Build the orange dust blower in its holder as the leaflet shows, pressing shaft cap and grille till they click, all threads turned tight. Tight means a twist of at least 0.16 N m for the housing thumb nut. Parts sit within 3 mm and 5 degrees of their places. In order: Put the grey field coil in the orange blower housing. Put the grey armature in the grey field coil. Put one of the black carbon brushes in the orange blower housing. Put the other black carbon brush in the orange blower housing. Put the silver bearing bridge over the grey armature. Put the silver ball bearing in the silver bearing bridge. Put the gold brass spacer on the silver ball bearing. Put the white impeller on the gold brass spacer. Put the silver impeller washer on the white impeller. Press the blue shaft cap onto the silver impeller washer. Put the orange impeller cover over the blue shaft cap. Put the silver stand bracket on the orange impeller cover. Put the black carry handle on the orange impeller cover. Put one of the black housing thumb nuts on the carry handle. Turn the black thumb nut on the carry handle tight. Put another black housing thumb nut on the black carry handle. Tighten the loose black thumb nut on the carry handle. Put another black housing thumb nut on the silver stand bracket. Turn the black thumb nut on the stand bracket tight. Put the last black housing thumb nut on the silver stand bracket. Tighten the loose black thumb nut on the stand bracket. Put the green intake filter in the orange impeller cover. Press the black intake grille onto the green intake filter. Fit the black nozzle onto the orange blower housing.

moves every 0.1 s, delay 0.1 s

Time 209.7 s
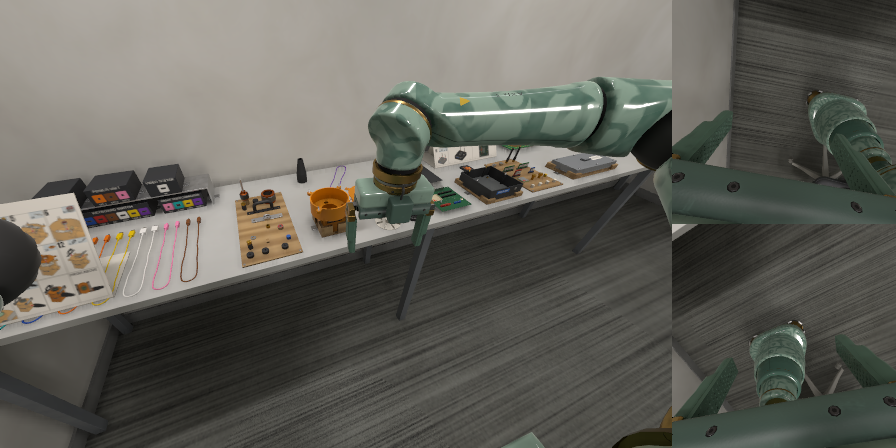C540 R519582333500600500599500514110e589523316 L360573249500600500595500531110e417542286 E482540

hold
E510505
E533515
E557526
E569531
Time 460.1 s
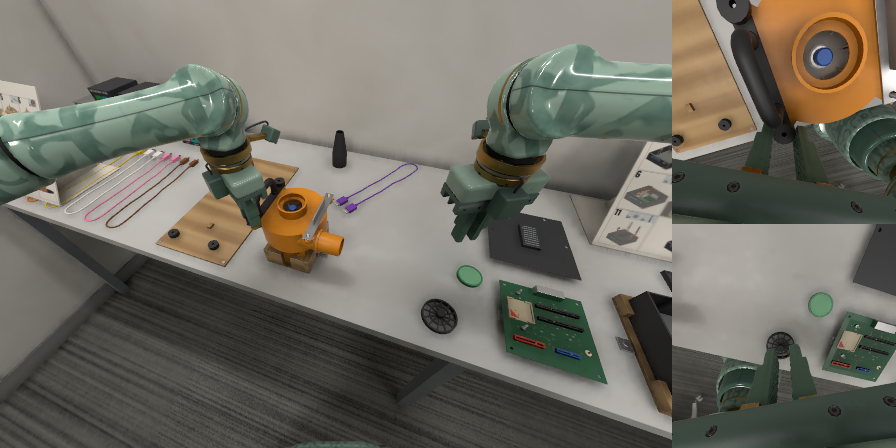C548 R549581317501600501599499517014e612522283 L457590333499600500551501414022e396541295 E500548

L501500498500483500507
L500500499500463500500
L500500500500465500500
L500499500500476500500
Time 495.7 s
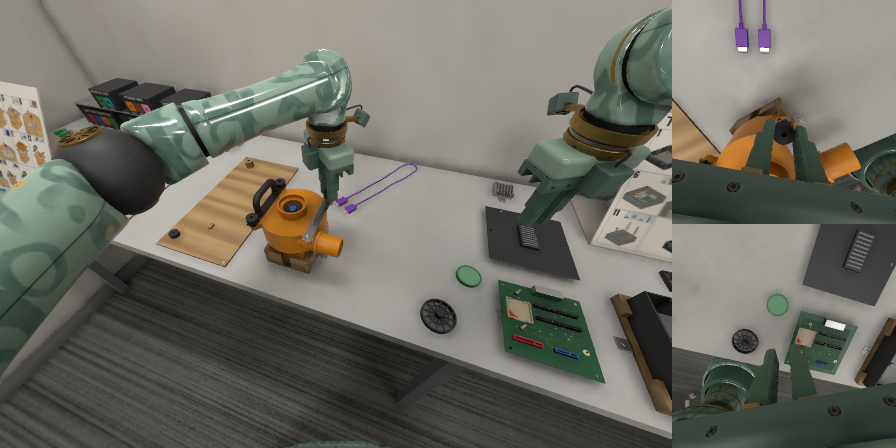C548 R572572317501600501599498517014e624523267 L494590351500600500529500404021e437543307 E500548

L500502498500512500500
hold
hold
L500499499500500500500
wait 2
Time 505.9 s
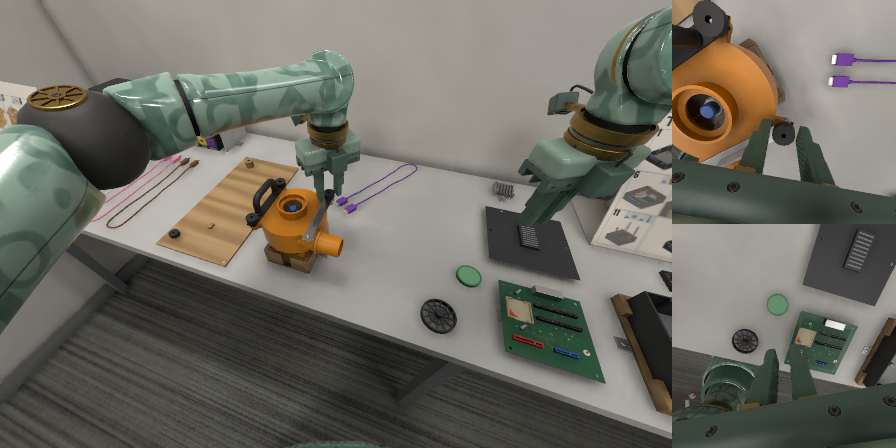C548 R572572317501600501599498517014e624523268 L494591351499600500581501559029e438532306 E500548

L499499499500520500500
L500500499500543500500
L500500499500553500500
L500500499500556499500
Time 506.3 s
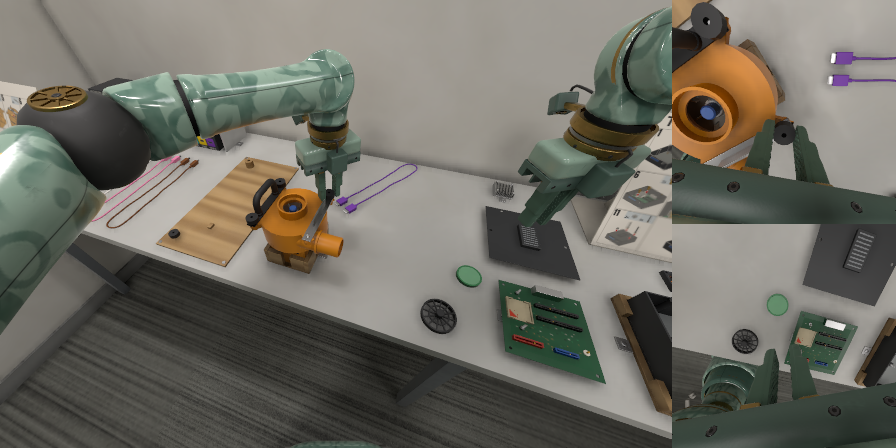C548 R572572317501600501599498517014e624523267 L494591351499600500597501524022e437535307 E500548

L500500499500555499500
L500500499500555500500
L500500499500555500500
L500501499499555500500
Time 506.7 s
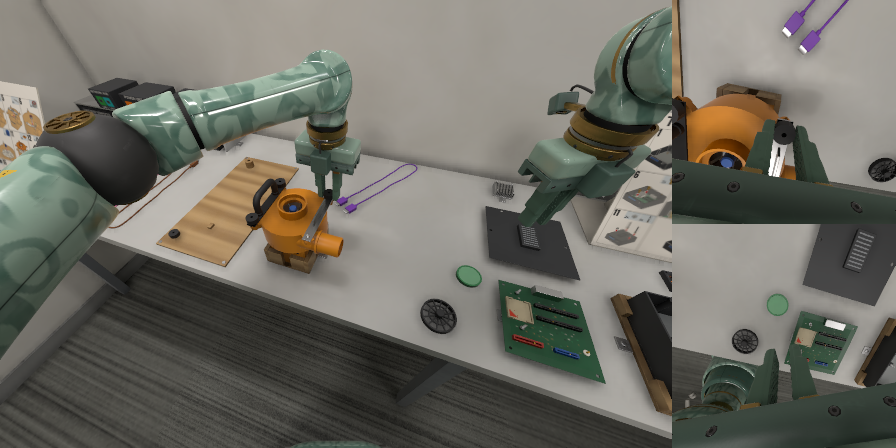C548 R572572317501600501599498517014e624523267 L494591351500600501584500445022e437541307 E500548

L500501498499555500500
L500501498500553500500
L500499500500495500500
hold
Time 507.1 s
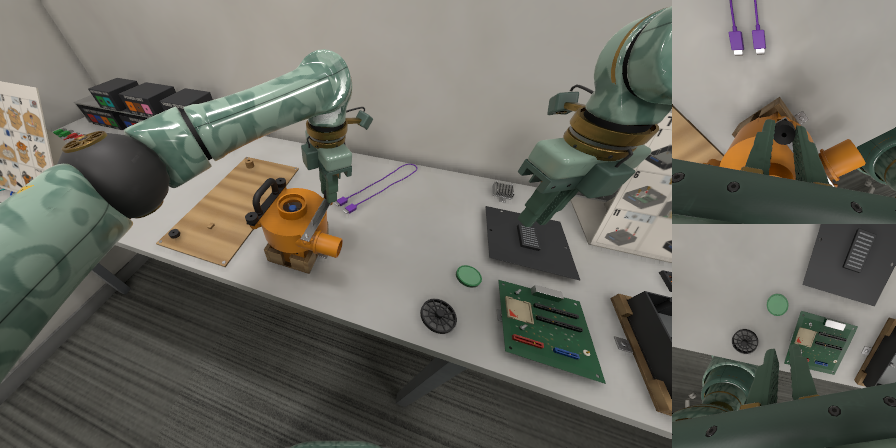C548 R572572317501600501599498517014e624523267 L494591351500600500529500404022e437544307 E500548

hold
hold
hold
L500499499500503500500
L500499499500506500500
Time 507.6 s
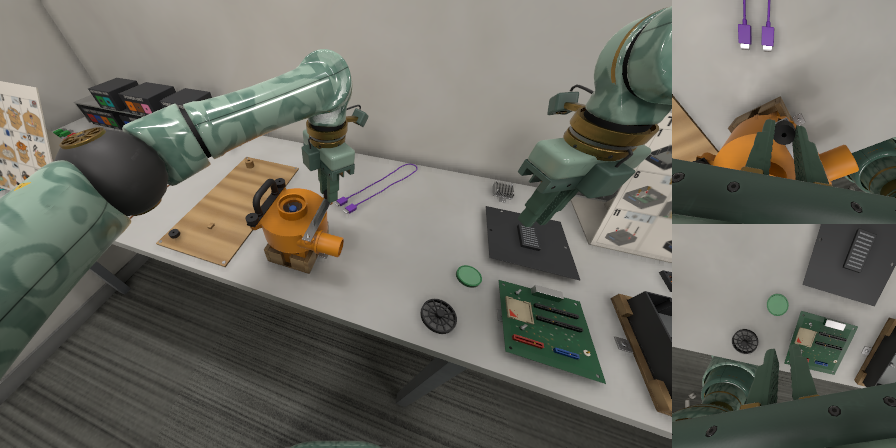C548 R572572317501600501599498517014e624523267 L494591351500600500550500413021e437543307 E500548

L500499499500508500500
L500499500500509500500
hold
hold
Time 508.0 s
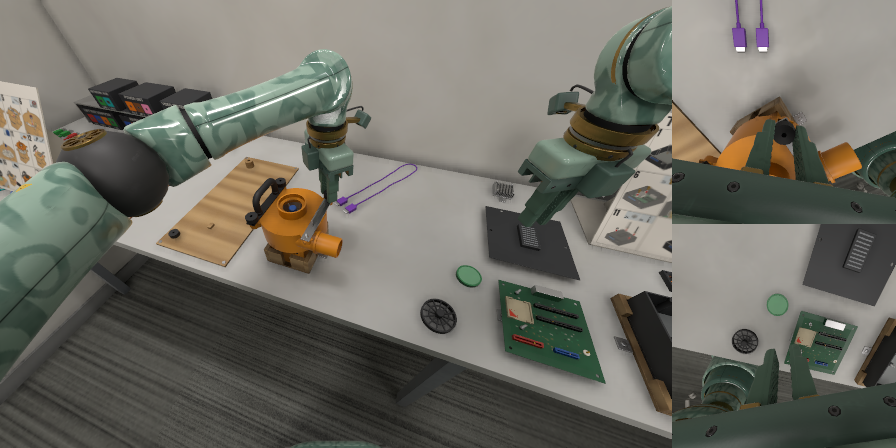C548 R572572317501600501599498517014e624523268 L494591351500600500541500409021e437543307 E500548

hold
L500499499500500500500
L501499499500499500510
L501499499500499500509
hold
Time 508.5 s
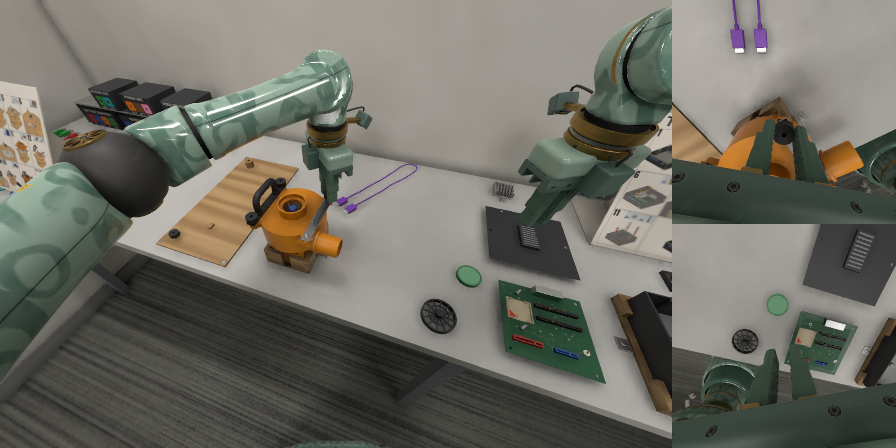C548 R572572317501600501599498517014e624523267 L494591351500600500541500409031e438543307 E500548

hold
L499498499
L498488500
L496478501500499500500
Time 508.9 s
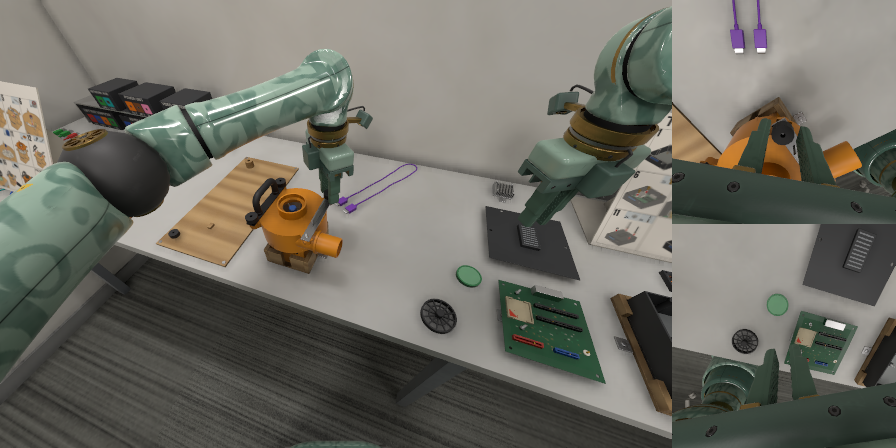C548 R572572317501600501599498517014e624523267 L494590351500600500541500409030e437542307 E500548

L492478502500493499500
L486484504500486500500
L482488506500483500500
L481489507500482500503
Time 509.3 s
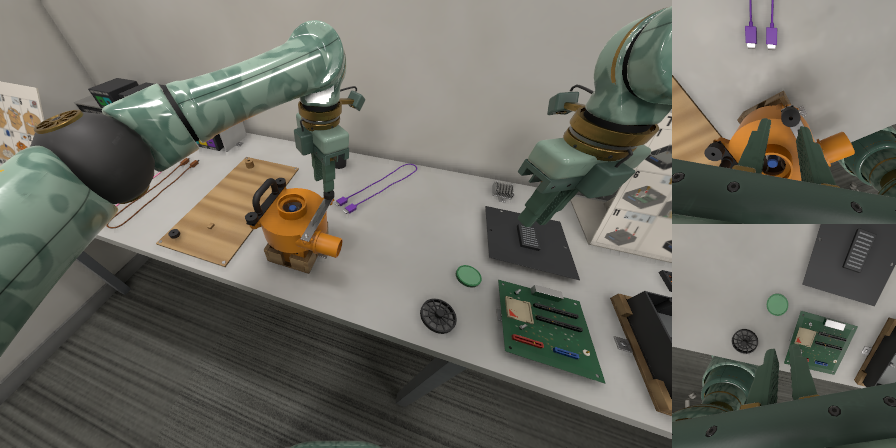C548 R572572317501600501599498517014e624523268 L490582353500600500554500416030e434537307 E500548

L481489506500482500500
L481489506500482500500
L480489507500482500500
L480490506500483500500
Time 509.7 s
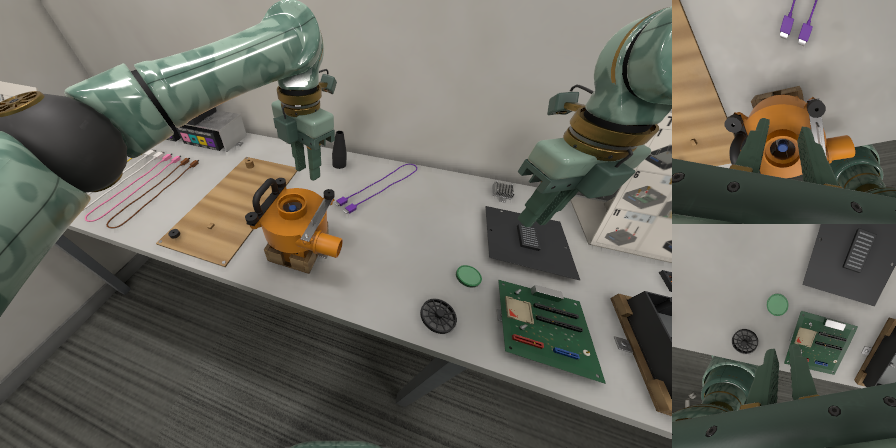C548 R572572317501600501599498517014e624523268 L482577356500600500574500433033e429532306 E500548

L481490506500483500500
L482491506500482500500
L483494506500482500500
L485498505500483500500
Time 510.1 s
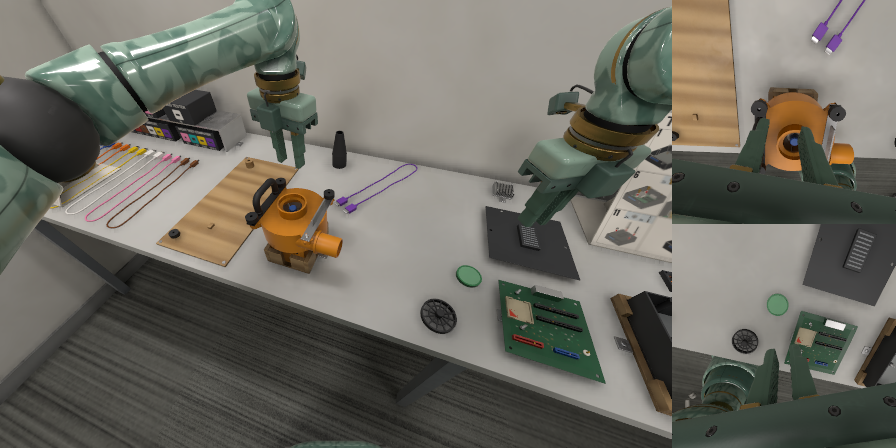C548 R572572317501600501599498517014e624523268 L474574359500600500589500455033e425529305 E500548

L486505504500487500500
L487512504500491500500
L491517503
L496518501500499500500
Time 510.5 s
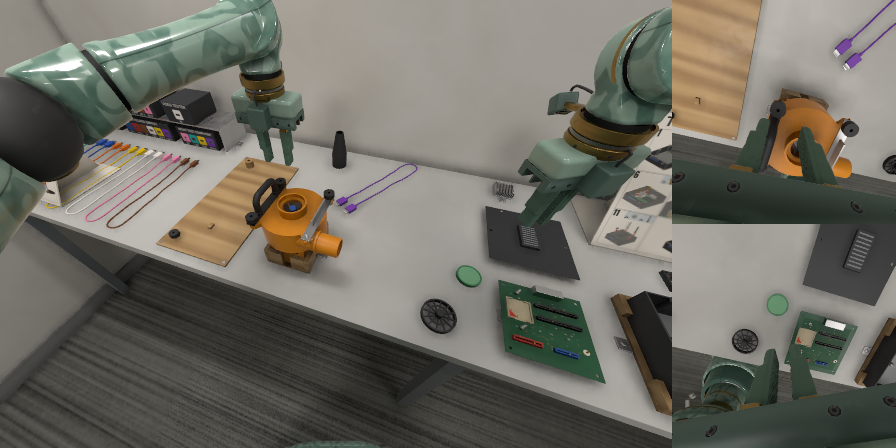C548 R572572317501600501599498517014e624523268 L468577361500600500596500472033e422531305 E500548

L499511499
L500504499
hold
hold
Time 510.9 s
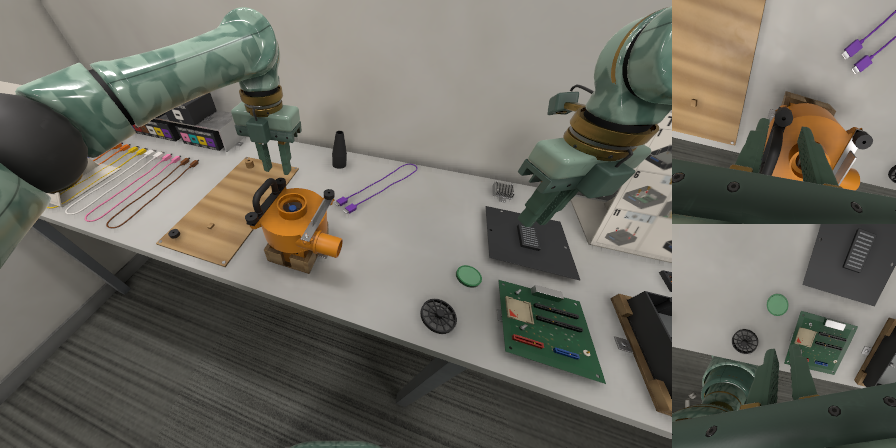C548 R572572317501600501599498517014e624523268 L467581361500600500596500472033e421533305 E500548

L500506500
L500513500
L499516500500500501500
L499515500
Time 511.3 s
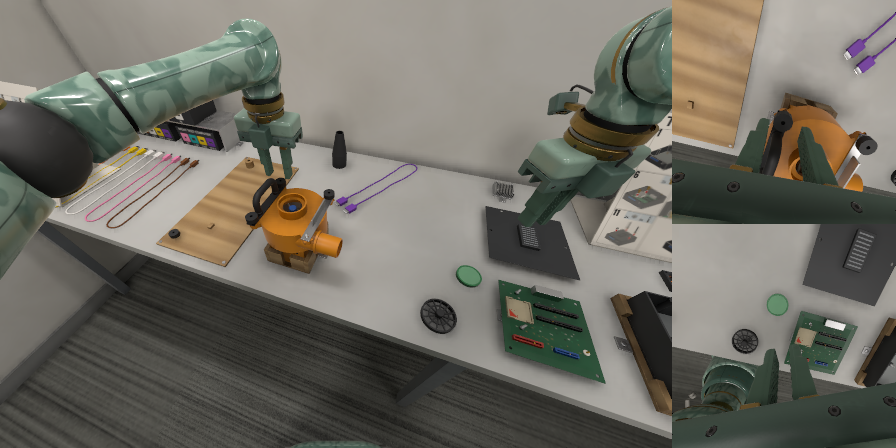C548 R572572317501600501599498517014e624523267 L467586361500600500596500472033e421536305 E500548

L500513500
L500511499
L500506499
hold
